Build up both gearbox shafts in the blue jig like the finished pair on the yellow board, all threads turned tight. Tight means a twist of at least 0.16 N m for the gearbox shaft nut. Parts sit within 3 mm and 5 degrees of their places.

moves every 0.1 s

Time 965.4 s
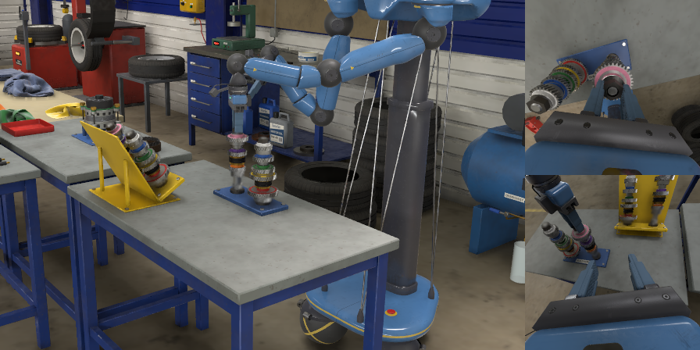C517 R480619900456559432416500554056e559643931 L477639840500600500478500597031e557587843

hold
hold
hold
L500500500500488500500
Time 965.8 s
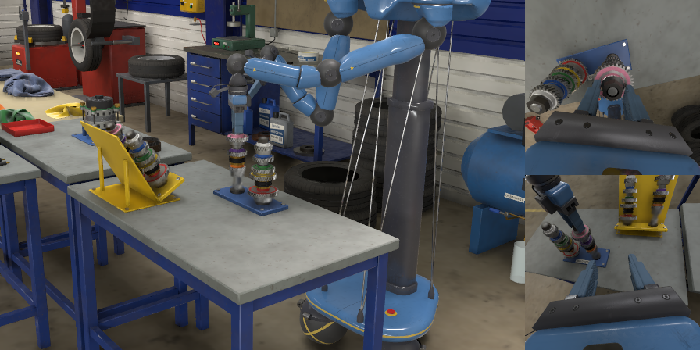C517 R479619900456559432416500554056e559643931 L477639840500600500475500597042e557587843

L500500500500467500500
L500500500500454500500
L501499500500450500500
L501499500500449500500
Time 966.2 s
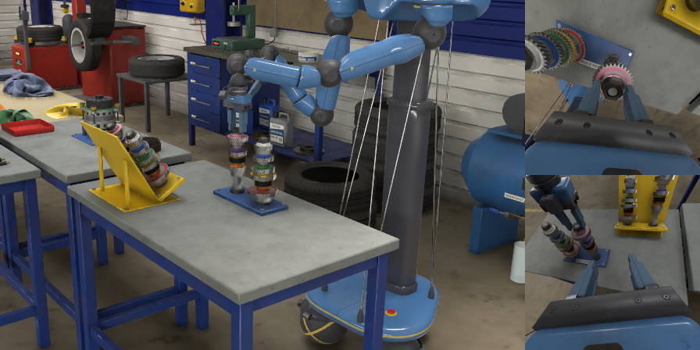C517 R479619900456559432416500554056e559643931 L477639840500600500420500560042e557588843

L500500500500449500500
L500500500500449500500
L500500500500449500500
L501500501500449500500
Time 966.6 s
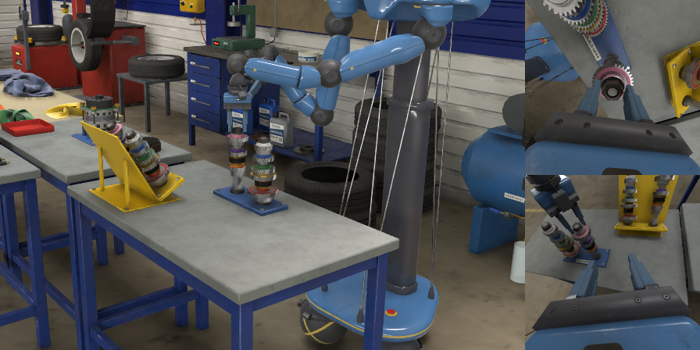C517 R480619900456559432416500554056e559643931 L477639840500600500401500487042e557588843

L501500501500449500500
L500500500500449500500
L500500500500449500500
L500500500500449500500
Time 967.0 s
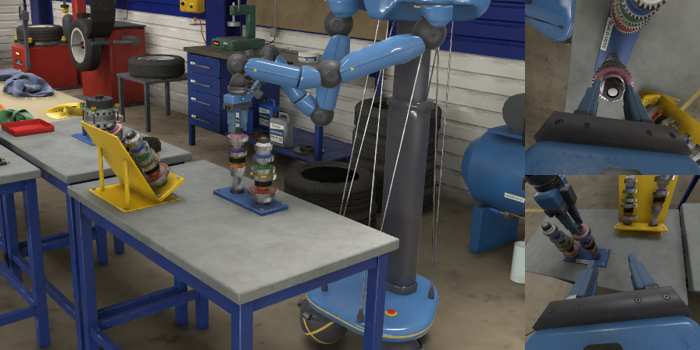C517 R480619900456559432416500554056e559643931 L477639840499600500438500421042e557588843

L500500500500449499500
L500499500500449500500
L500499500500449500500
L501500500500449500500
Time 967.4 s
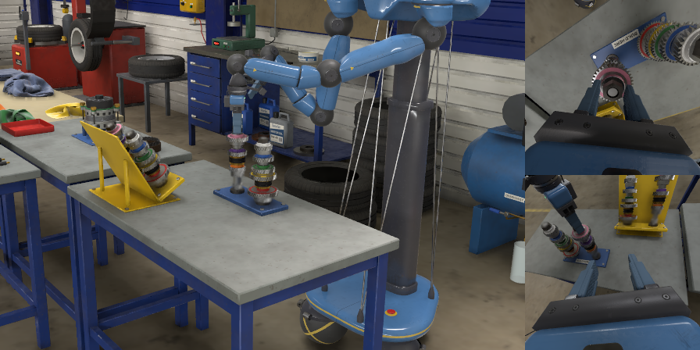C517 R480619900456559432416500554056e559643931 L477639840500600500511500401042e557588843

L501500500500449500500
L500500500500449500500
L500500500500449500500
L500499500500449500500
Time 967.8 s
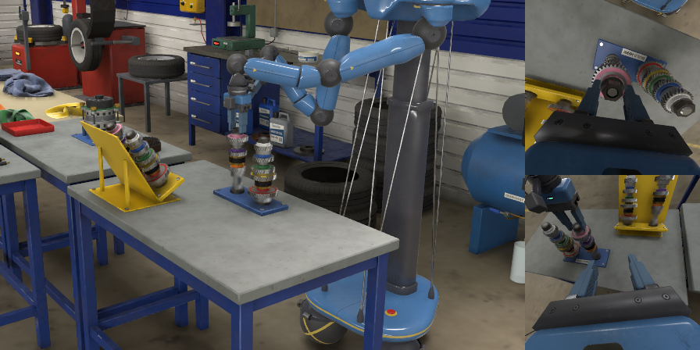C517 R480619900456559432416500554056e559643931 L477640840500600500577500436042e557587843

L500500500500449500500
L500500500500449501500
L501500500500449501500
L501500500500449500500
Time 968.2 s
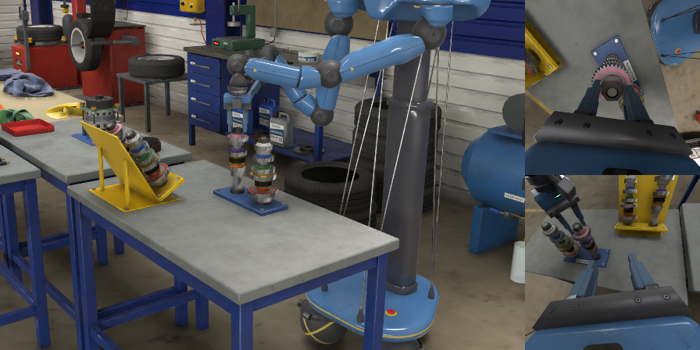C517 R480619900456559432416500554056e559643931 L477640840500600500600500508042e557588843

L500500500500449500500
L500499500500454500500
L500500500500463500500
L500500500500476500500
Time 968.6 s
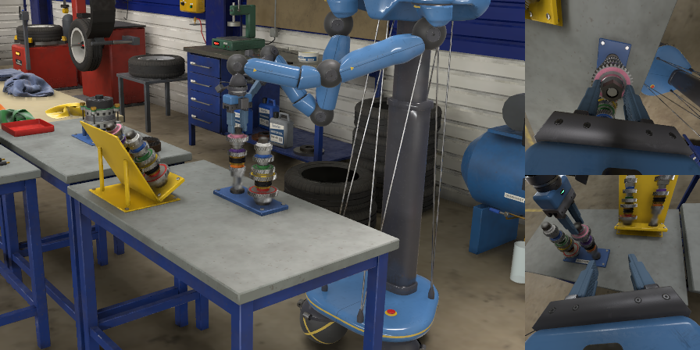C517 R480619900456559432416500554056e559643931 L477640840500600500576500565042e557588843

L500500500500490500500
L500499500
hold
L501499500500500500460
L501500500500500500460
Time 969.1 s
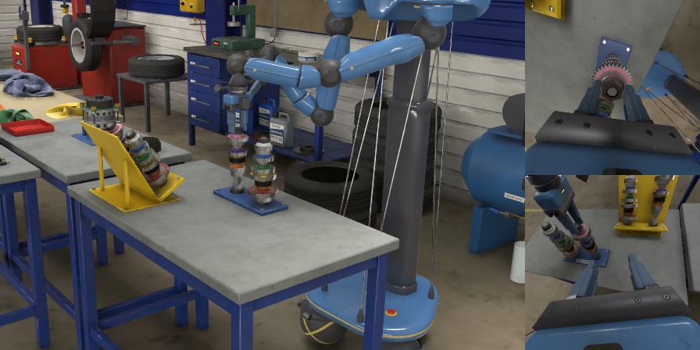C517 R480619900456559432416500554056e559643931 L477640840500600500573500569042e557588843

L500500500500500500460
L500500500500500500464
hold
hold
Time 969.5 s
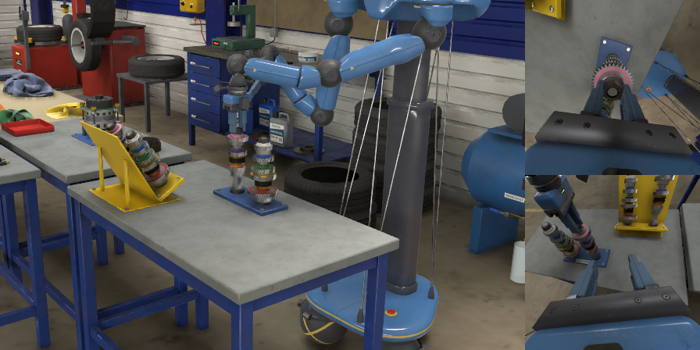C517 R480619900456559432416500554056e559643931 L477640840500600500573500569031e557588843

L500500501500512500500
L500500500500532500500
L500500500500546500500
L501500501500550500500
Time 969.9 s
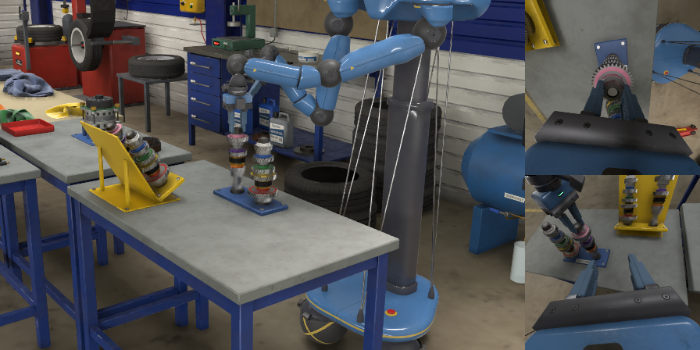C517 R480619900456559432416500554056e559643931 L477640840500600500594500534031e557588843

L501500501500551500500
L501500501500551500500
L501500501500551500500
L501500501500551500500
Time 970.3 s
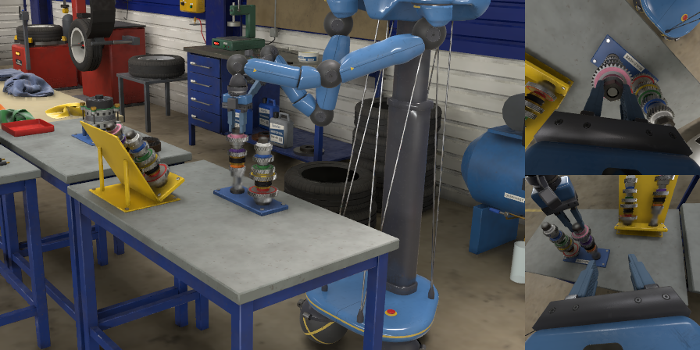C517 R479619900456559432416500554056e559643931 L477640840500600500587500450031e557588843

L501500501500551500500
L501500501500551500500
L501500501500551500500
L501500500500551500500
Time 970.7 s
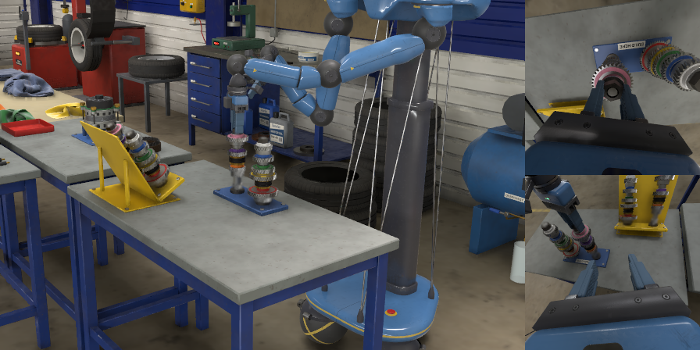C517 R479619900456559432416500554056e559643931 L477640840500600500527500404031e557588843

L501500500500552500500
L501500500500551500500
L501500500500551500500
L501500500500551500500
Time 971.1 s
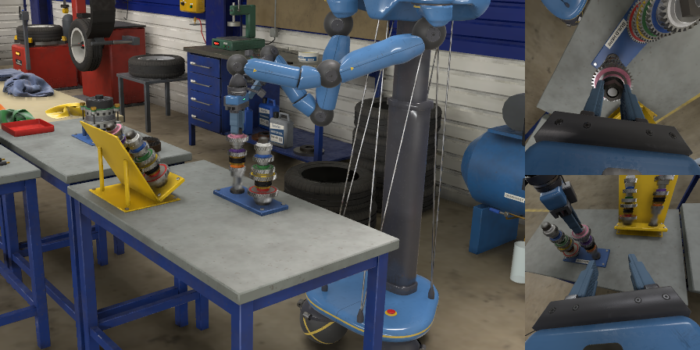C517 R479619900456559432416500554056e559643931 L477640840500600500452500412031e557588843

L501500500500551500500
L501500500500551500500
L501500500500551500500
L501500500500551500500
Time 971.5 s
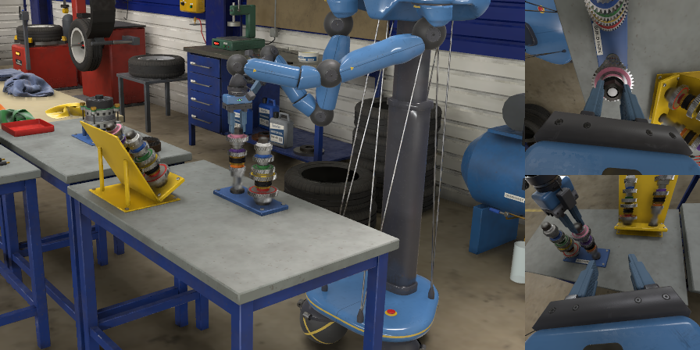C517 R479619900456559432416500554056e559643931 L477640840500600500408500461031e557588843

L501500500500551500500
L501500500500552500500
L501500500500551500500
L501500500500551500500
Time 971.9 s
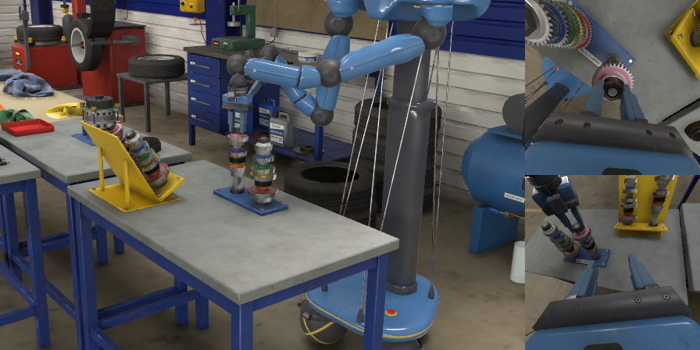C517 R479619900456559432416500554056e559643931 L477640840500600500407500537031e557588843

L501500500500551500500
L501500500500551500500
L500500500500546500500
L500500500500537500500
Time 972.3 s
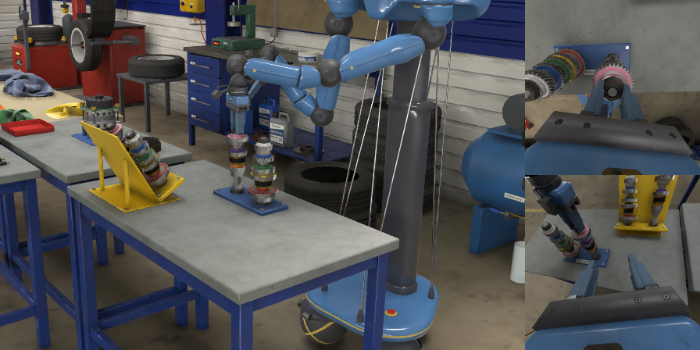C517 R479619900456559432416500554056e559643931 L477640840500600500457500590031e557587843

L500500500500524501500
L500500500500511500500
hold
hold
L500500500500499500511
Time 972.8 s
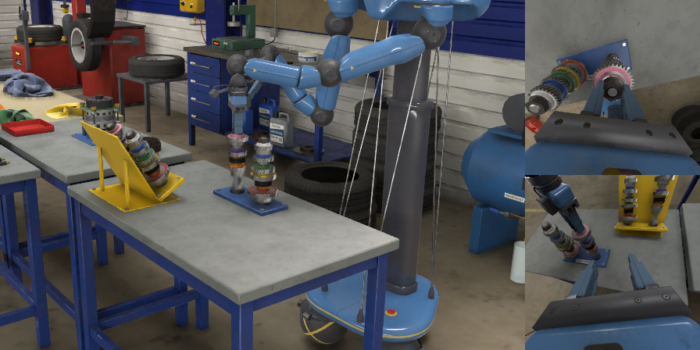C517 R480618900456559432416500554056e559643931 L477640840500600500478500597031e557587843

hold
hold
hold
hold
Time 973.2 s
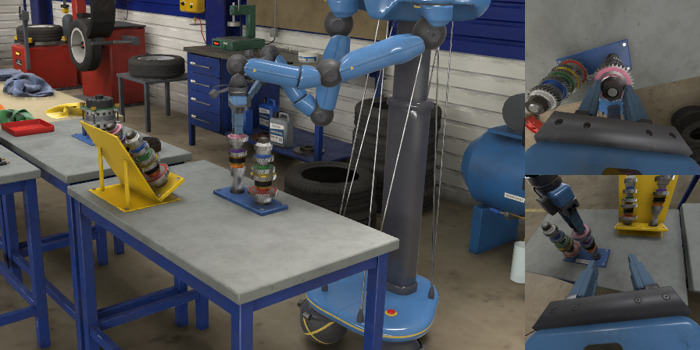C517 R480619900456559432416500554056e559643931 L477640840500600500477500597042e557587843

hold
L501499500500497500500
L501499500500479500500
L500500500500459500500
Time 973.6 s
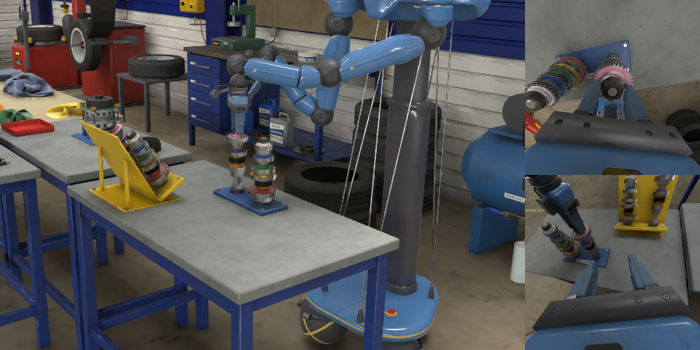C517 R480619900456559432416500554056e559643931 L477640840500600500464500593042e557588843

L500500500500451500500
L500499500500449500500
L500499500500449500500
L500499500500449500500
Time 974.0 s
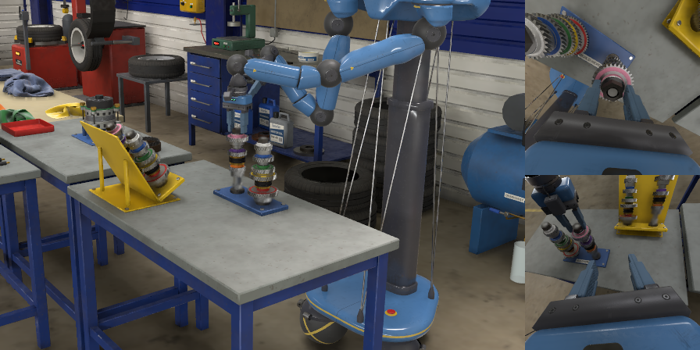C517 R479619900456559432416500554056e559643931 L477640840500600500410500543042e557587843

L500500500500449500500
L501500500500449500500
L501500500500449500500
L500499500500449500500
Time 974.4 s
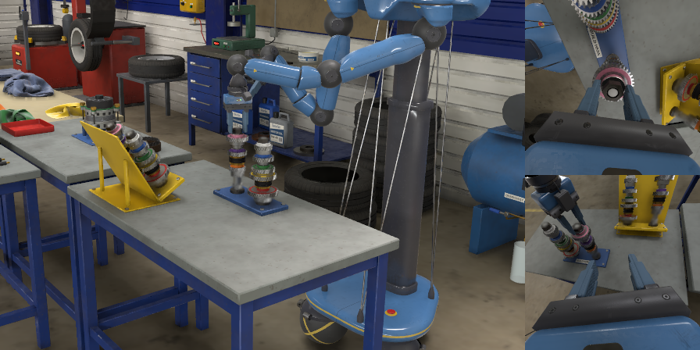C517 R480619900456559432416500554056e559643931 L477640840500600500405500468042e557588843

L500499500500449500500
L500500500500449500500
L501500500500449500500
L500499500500449500500
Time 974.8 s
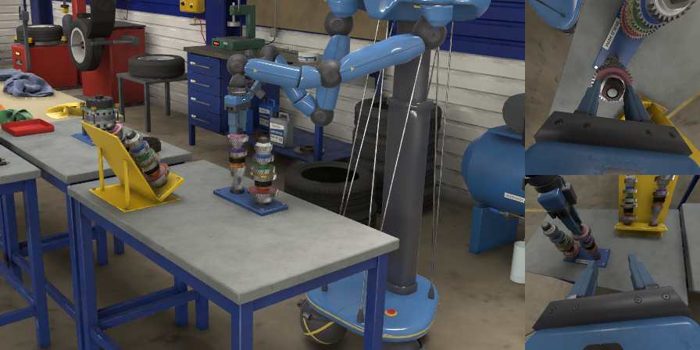C517 R480619900456559432416500554056e559643931 L477640840500600500455500411042e557588843

L500499500500449500500
L500500500500449500500
L501500500500449500500
L501499500500449500500
